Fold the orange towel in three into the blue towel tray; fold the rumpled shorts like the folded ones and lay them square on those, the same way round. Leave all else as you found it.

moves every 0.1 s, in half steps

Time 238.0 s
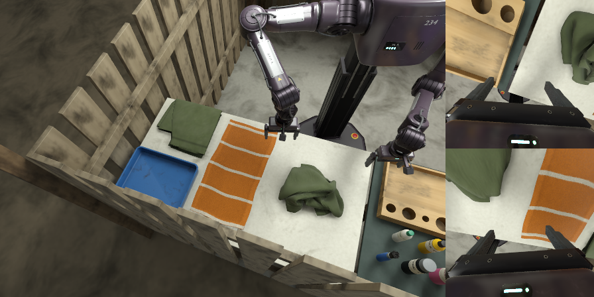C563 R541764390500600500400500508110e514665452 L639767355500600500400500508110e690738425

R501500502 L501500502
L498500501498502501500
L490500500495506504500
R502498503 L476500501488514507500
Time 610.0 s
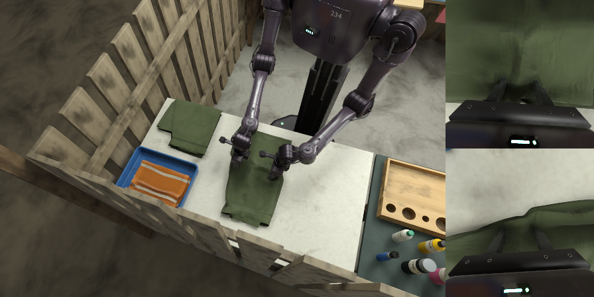C563 R492801381487599505535500594057e527724461 L532801366480598507536500593057e615731407

R501506504500500500500
R501506504500500500492 L502506503500500500492
hold
hold
hold
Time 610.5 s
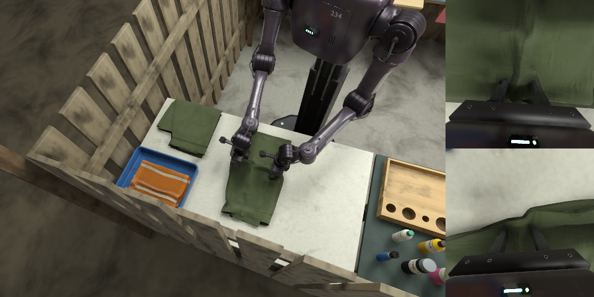C563 R492801381487599505535500594050e527724462 L532801366480598507535500594049e615731407

R500506503500500500493 L501506502500500500493
hold
hold
R501506504500500500492 L502506503499500498492
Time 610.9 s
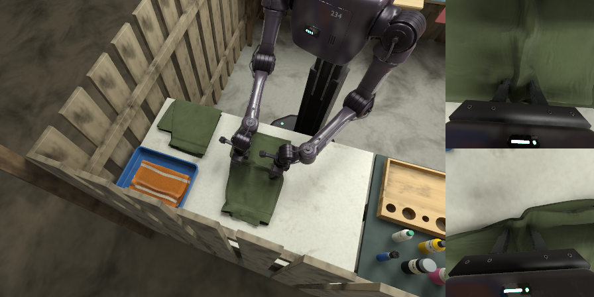C563 R492801381487599504535501594043e527724462 L532801366480598507535500594043e615731407

hold
hold
hold
R501506504502500499493 L503506500500500500493
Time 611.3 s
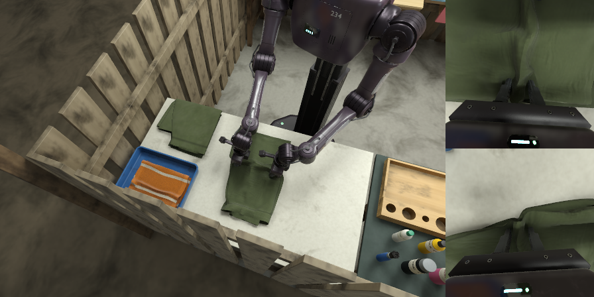C563 R492801381487599504535501594030e527724462 L532801366480598507535501594030e616731407

hold
hold
R500506503501500502492 L504506502502500499492
hold
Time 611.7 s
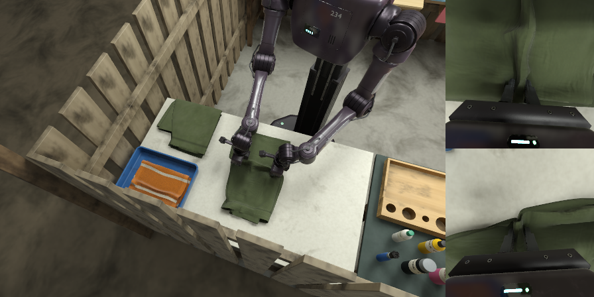C563 R492801381487599505535500594022e527724461 L532801366480598507535500594022e615731407

hold
R499506506500500500490 L501506502500500500490
hold
L504508502
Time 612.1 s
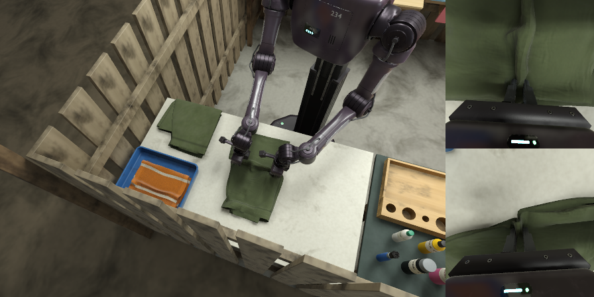C563 R492801381487599504535501594014e527724462 L532801366480598507535500594014e615731407

R501508504502500499493 L504508502500500500493
R501508504502500499493 L504506502500500500493
L504508502499502498495
L504508502499502498495
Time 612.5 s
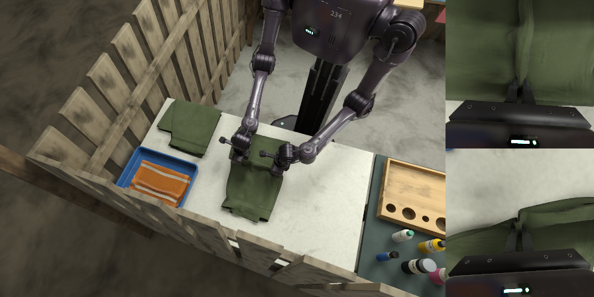C563 R492801381487599504535500594009e527724461 L532801366480598507536501593010e616731407

L504508502502500499495
hold
hold
hold
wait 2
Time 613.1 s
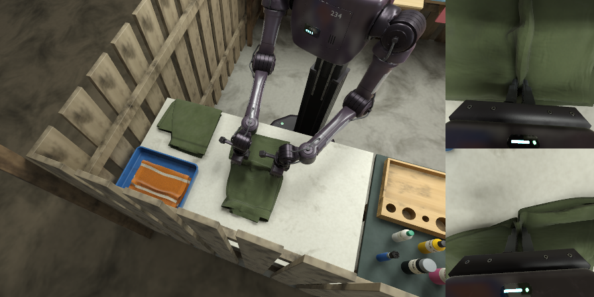C563 R492801381487599504535500594009e527724461 L532801366480598508535500594009e615731407

R499496506498502501500 L504494502496500501500
R499482506495502504500 L503482500493500501500
R501472504492500503500 L501472502493502501500
R501468504492500503500 L501468502492500503500
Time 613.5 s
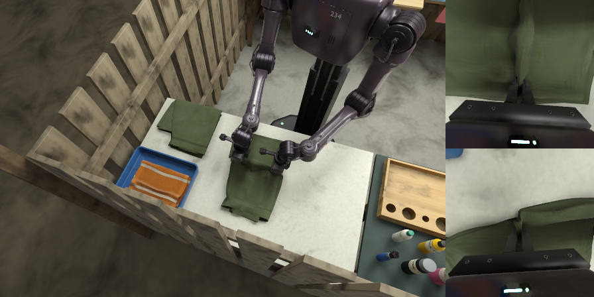C563 R492796381485599500535505593008e527726465 L532796366479598503536504593008e617731408

R498468501492500503500 L503468500492500503500
R500468500492500503500 L502468499491500502500
R500468500492500503500 L502468499491500502500
R498468501492500503500 L500468500491500505500
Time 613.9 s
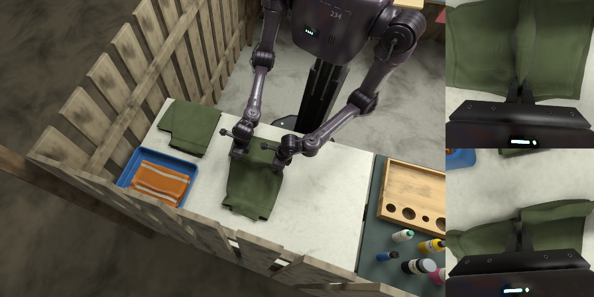C563 R492789381483598495535511593008e527728470 L532789366477597497535511593008e620732409

R499466498490500503500 L500466500491500505500
R499466498490500503500 L502466499490500503500
R500466500491500505500 L502466499490500503500
R499464498489500506500 L502466499490500503500
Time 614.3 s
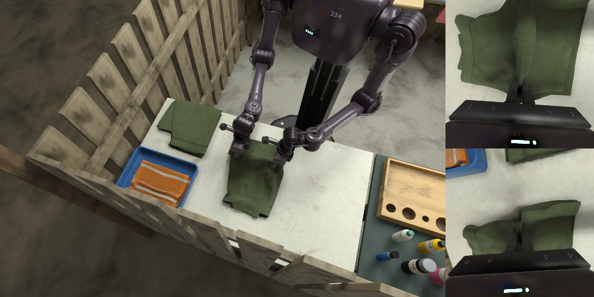C563 R492781380480597487535519592008e527729474 L532781366474596490534519592008e624732410

R499464498488500504500 L500466497490500503500
R499464498488500504500 L500464497488500504500
R499464498488500504500 L500462497488500504500
R499462496487500506500 L500462497488500504500
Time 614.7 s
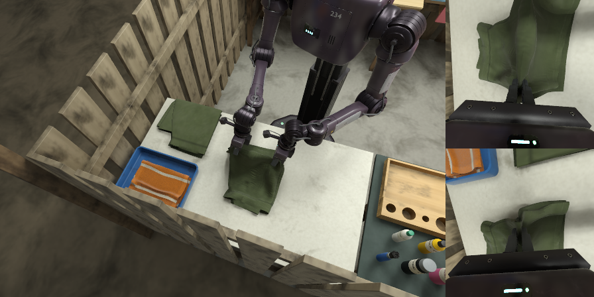C563 R492773380478595478534528590008e527730477 L532773365471594482534528590008e628732408

R498462497487500506500 L499462496487500506500
R498460497487500506500 L499462496485502504500
R498460494487500506500 L499460496485500504500
R498462494487500506500 L499460493485500507500
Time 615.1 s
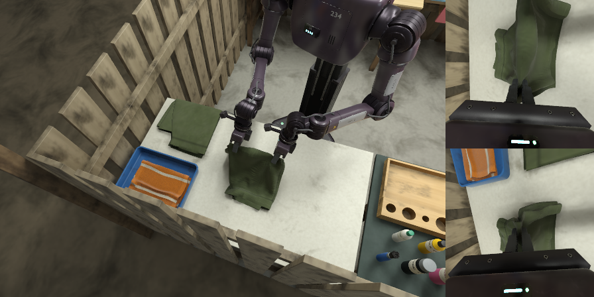C563 R491765378474591469533539586008e527730481 L531764363467590472532539586008e632730402

R498460494485500507500 L499460493485500507500
R498460494485500507500 L499460493487500506500
R498460494485500507500 L498460494485500504500
R498460494487500506500 L498460494485500504500
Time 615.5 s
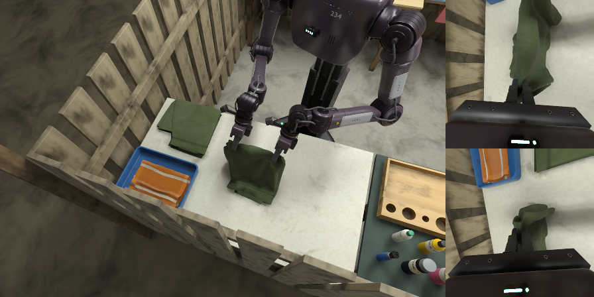C563 R490756376470586459530550581008e526731484 L531756362464585462531549581008e636728394

R498462494487502506500 L499462493487500506500
R498462494487502506500 L499462493487500506500
R498462494487500506500 L497462492487500506500
R497462492488500504500 L497464492488500504500
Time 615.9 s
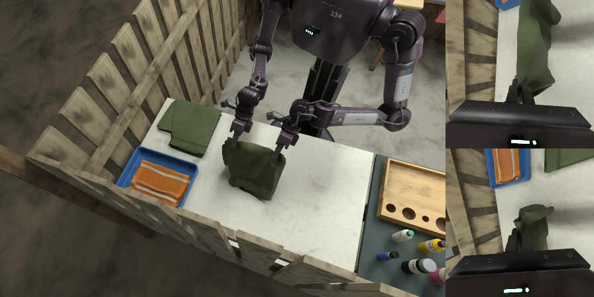C563 R490747375467581451529558576008e526731485 L530748359460579454528558576008e638723385

R497464492488500504500 L498464494488500504500
R497464492488500504500 L499462493488500504500
R497464492488500504500 L498462491488500504500
R497462492487500506500 L498464491488500504500
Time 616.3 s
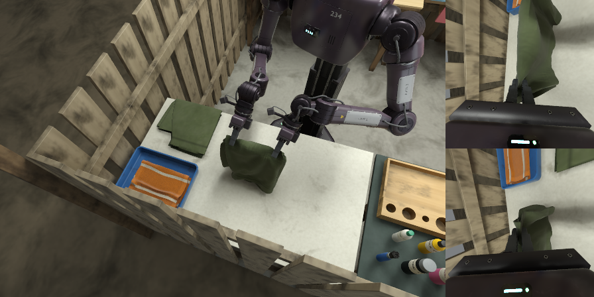C563 R489739372465575444527566570008e525731485 L529739357458574447526566571008e639719378

R497464492489500506500 L497464490488500504500
R497464492489500506500 L498464491488500504500
R495464491488500504500 L498464491490500503500
R497464490488500504500 L497464490490500503500
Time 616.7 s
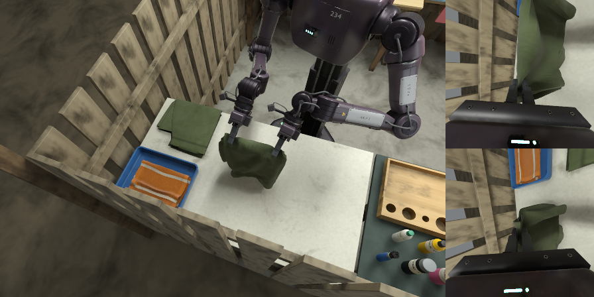C563 R488732370462569438525572565008e525730484 L528732355456568442525572565008e638715372

R497464490489500506500 L497464490488500504500
R494464489489500506500 L497464490488500504500
R494464489490500503500 L497464490490500503500
R497464490490500503500e492496493 L497464490490500503500
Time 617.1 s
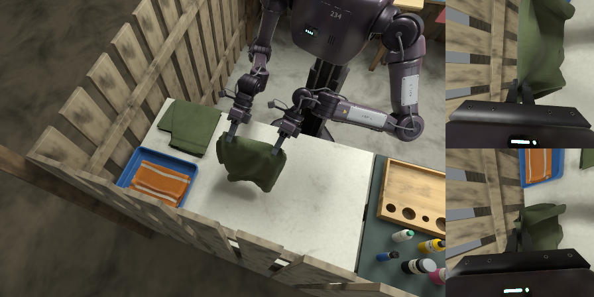C563 R487724367461563433523577559008e524730482 L527724352454562437522577559008e637711367

R497466490489500506500e486496496 L499466488490500503500
R495468491491502505500 L497468490491500505500
R498480494494500502500 L498480494494500502500
hold
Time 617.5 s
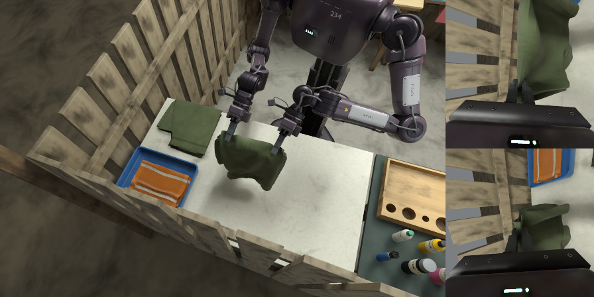C563 R486719365459558430521581555008e522729481 L526719350453558434521581555008e636708364

hold
hold
L501498502
hold
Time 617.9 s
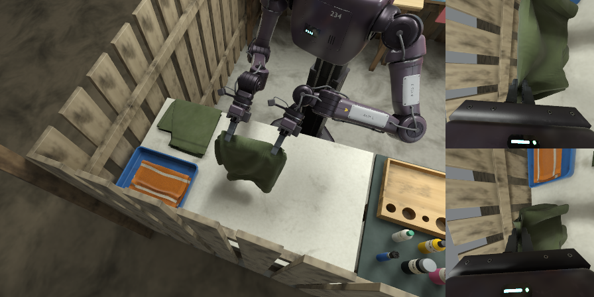C563 R486719365459558430521581555008e523729481 L526719350453558434521581555008e636708364

hold
hold
hold
hold
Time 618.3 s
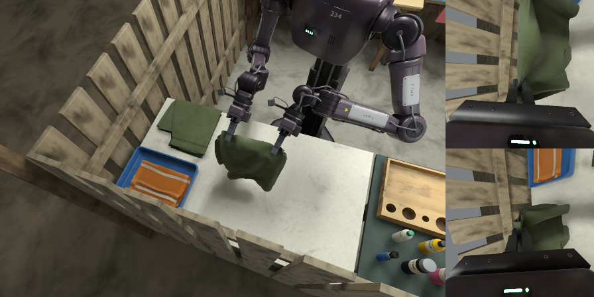C563 R486719365459558430521581555008e523729481 L526719350453558434521581555008e636708364

hold
hold
hold
hold
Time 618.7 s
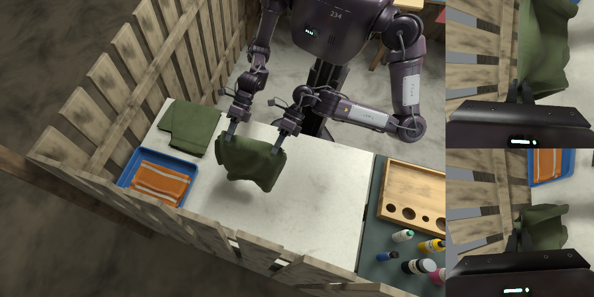C563 R486719365459558430521581555008e523729481 L526719350453558434521581555008e636708364

hold
hold
hold
hold
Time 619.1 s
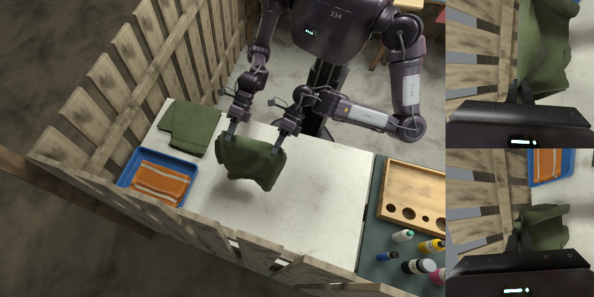C563 R486719365459558430521581555008e523729481 L526719350453558434521581555008e636708364

hold
hold
hold
hold
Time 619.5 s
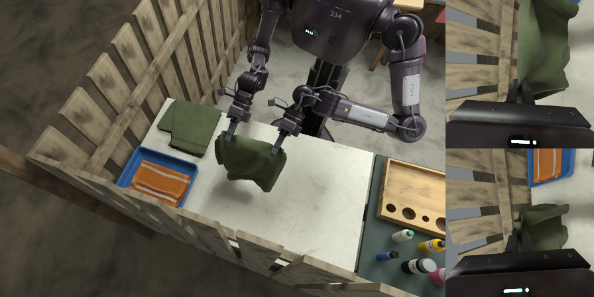C563 R486719365459558430521581555008e523729481 L526719350453558434521581555008e636708364

hold
hold
hold
hold
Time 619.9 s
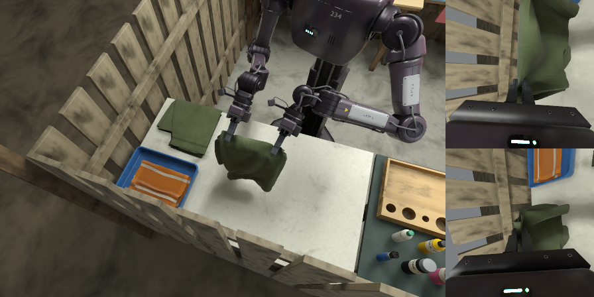C563 R486719365459558430521581555008e523729481 L526719350453558434521581555008e636708364

hold
hold
hold
hold
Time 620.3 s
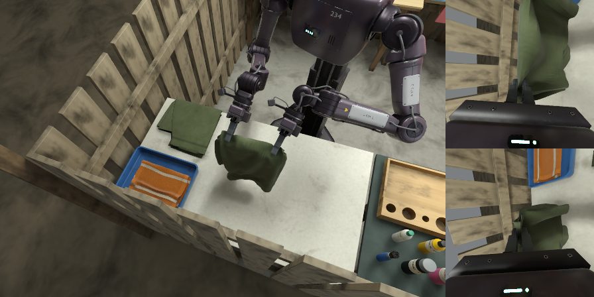C563 R486719365459558430521581555008e523729481 L526719350453558434521581555008e636708364

hold
hold
hold
hold
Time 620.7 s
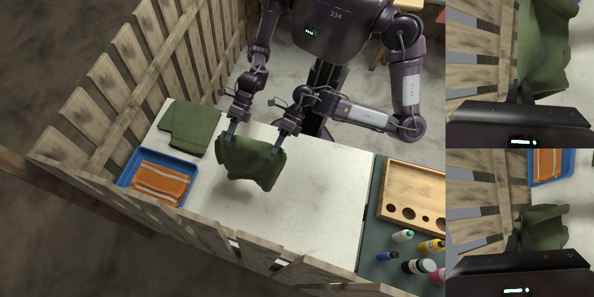C563 R486719365459558430521581555008e523729481 L526719350453558434521581555008e636708364

hold
hold
hold
hold
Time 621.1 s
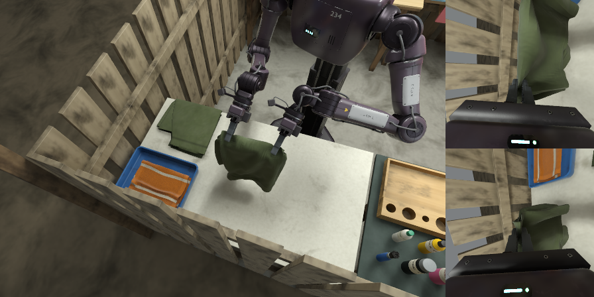C563 R486719365459558430521581555008e523729481 L526719350453558434521581555008e636708364

hold
hold
hold
B499496500
B497488500
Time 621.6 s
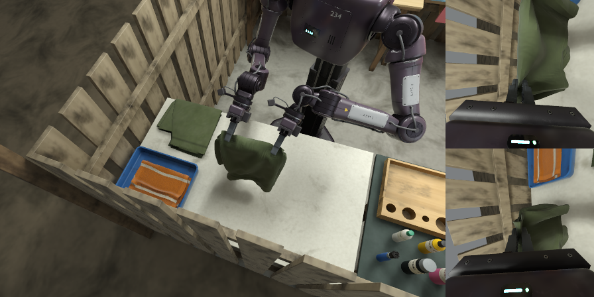C563 R486719365459559430520581555008e522729481 L526719350452558434521581555008e636708365

B495478500
B492469500
B490460500
B488453500
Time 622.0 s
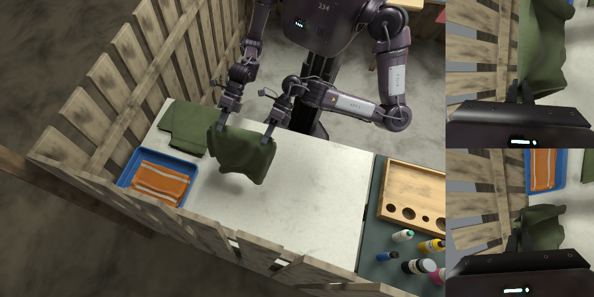C563 R477719378459558430521581555008e515729492 L517719363452558434521581555008e628708375

B487447500
B486443499
B485439499
B485437500
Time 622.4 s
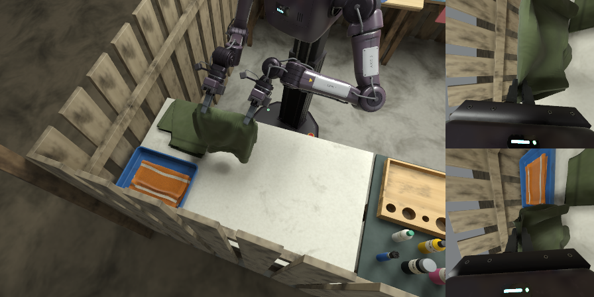C563 R461719400459558430521581555008e500729513 L501719385452558434521581555008e613708396

B485436500
B485437500
B485440500
B486443500
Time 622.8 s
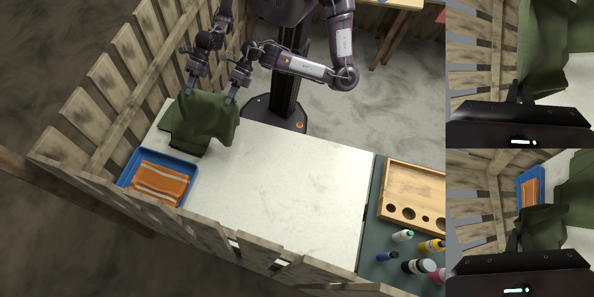C563 R445719424459558430521581555008e483729537 L485719409453558434521581555008e597708420

B487449500
B489455500
B490462500
B493470500
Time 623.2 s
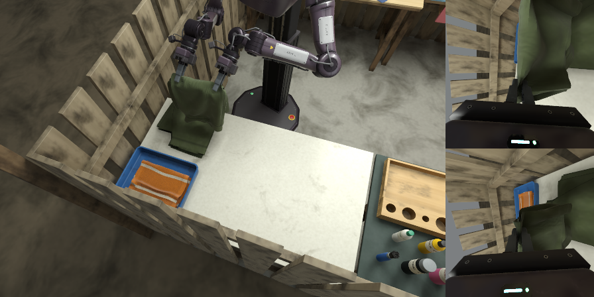C563 R433719440459558430521581555008e471729554 L473719425453558434521581555008e584708437

B495480500
B497489500
hold
hold
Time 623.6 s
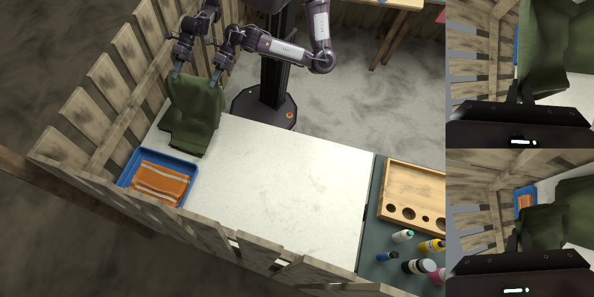C563 R431719443459558430521581555008e468729559 L471719428453558434521581555008e581708442

hold
hold
hold
hold
